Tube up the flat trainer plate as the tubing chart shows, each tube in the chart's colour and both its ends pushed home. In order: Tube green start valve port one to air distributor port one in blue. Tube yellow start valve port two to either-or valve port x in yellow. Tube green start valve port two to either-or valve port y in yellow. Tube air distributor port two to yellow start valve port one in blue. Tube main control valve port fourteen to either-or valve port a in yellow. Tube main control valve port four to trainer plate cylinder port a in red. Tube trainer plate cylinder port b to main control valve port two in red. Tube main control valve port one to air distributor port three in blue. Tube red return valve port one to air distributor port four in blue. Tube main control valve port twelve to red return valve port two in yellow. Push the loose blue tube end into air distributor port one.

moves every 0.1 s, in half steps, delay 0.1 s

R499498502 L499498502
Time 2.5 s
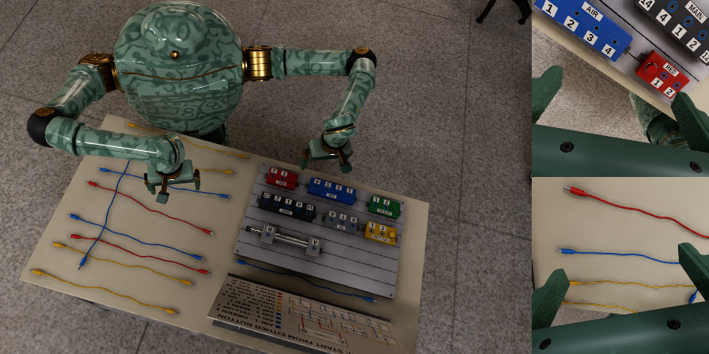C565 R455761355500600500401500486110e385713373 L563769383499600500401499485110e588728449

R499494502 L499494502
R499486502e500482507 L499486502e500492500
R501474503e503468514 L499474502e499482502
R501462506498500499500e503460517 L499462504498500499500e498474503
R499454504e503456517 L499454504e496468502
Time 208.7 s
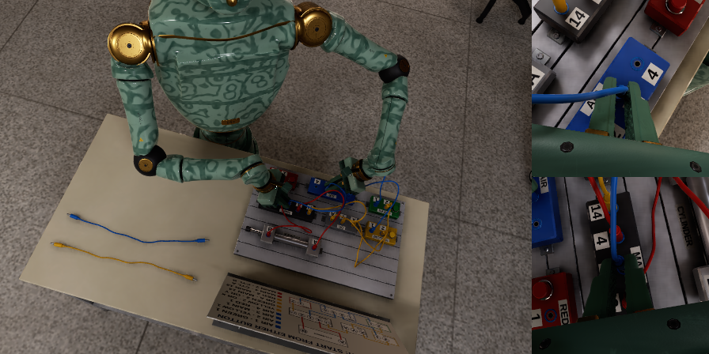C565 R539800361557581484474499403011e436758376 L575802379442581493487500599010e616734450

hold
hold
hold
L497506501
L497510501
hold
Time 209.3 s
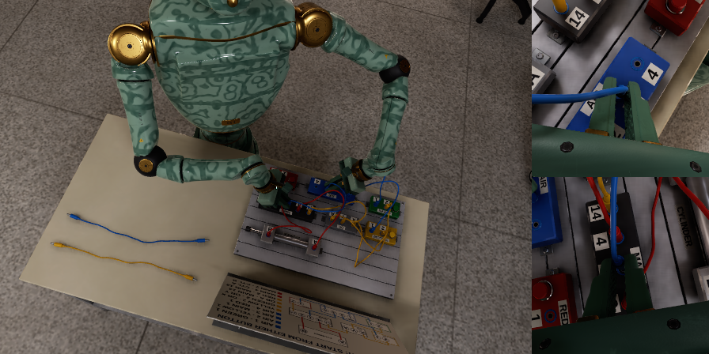C565 R540800361557581484474499403011e436758376 L575802379442581492487500599010e616734450

hold
R500500500
R500496500
R501494498
R501492498
R500490500
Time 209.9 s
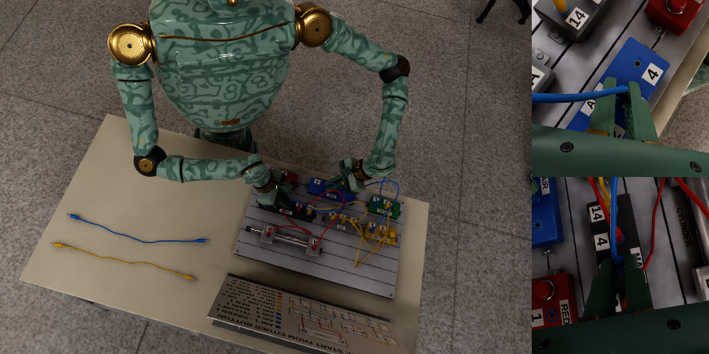C565 R540799361557581484474499403011e436758376 L575802379442581493487500599010e616734450

R500492500
R501494498
R501496498
hold
hold
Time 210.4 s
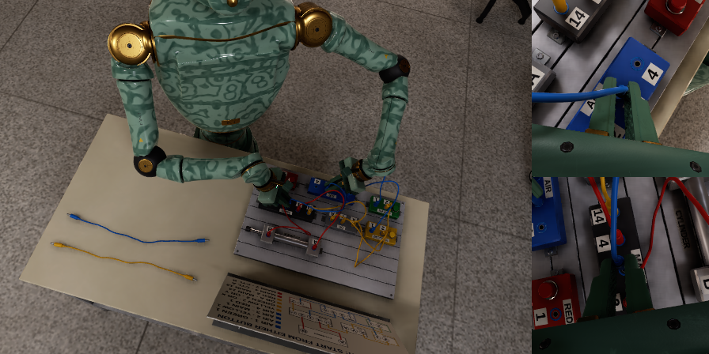C565 R540797361557581484474499403011e436757376 L575802379442581493487500599010e616734450

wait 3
R499500497
hold
R501500498
hold
hold
R500494500
R500486500
R501480498
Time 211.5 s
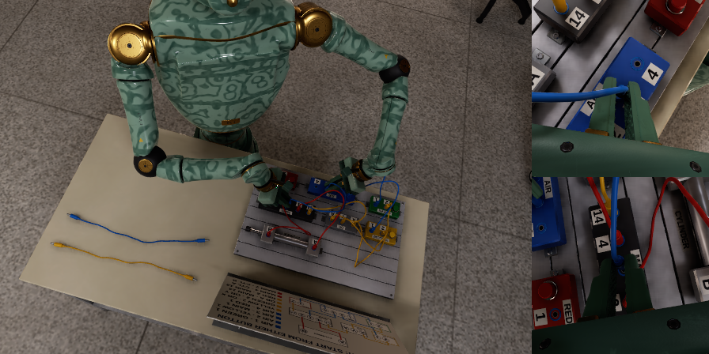C565 R540796361557581484474499403011e436757375 L575802379442581493487500599010e616734450

R499476497
R500476500
R500478500
R501482498
R501488498
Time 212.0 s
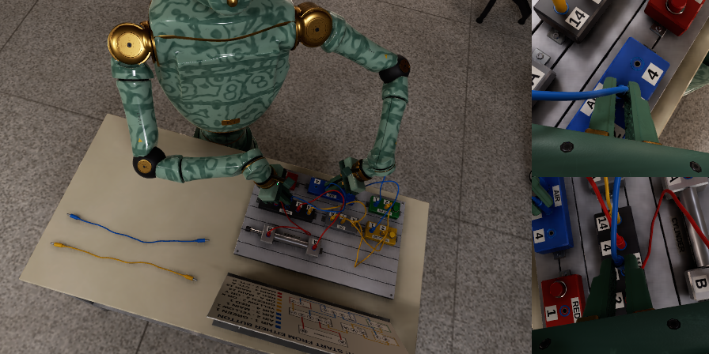C565 R540790361557581484474499403011e437755374 L575802379442581493487500599010e616734450

hold
hold
hold
R498514499
R496526499501500498500
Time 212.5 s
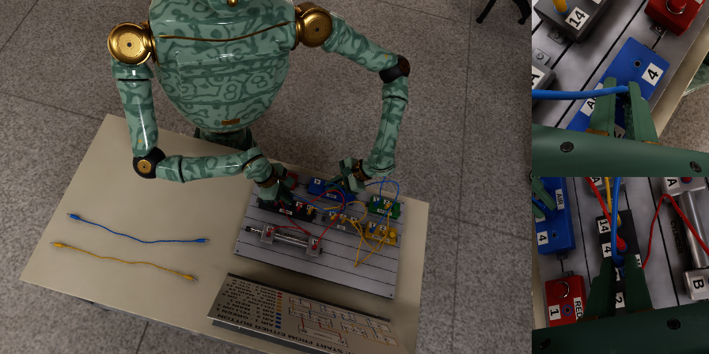C565 R540789361557581484474499403011e437754373 L575802379442581493487500599010e616734450

R496526499
R498522499501498498500
R500514500
hold
R500500500
